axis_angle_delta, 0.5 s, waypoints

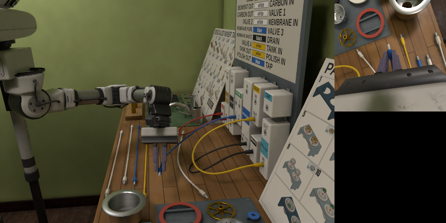R 668 -190 78, -6 -50 -87, -99 12 0, 11. Base. Camera 659 -950 505, 5 95 -31, 100 -6 -4

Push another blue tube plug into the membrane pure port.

position: 0.8 10.5 6.0; rotation: -0.01 0.01 1.00 33.0; gripper: 0.0
base: 0.0 0.0 0.0
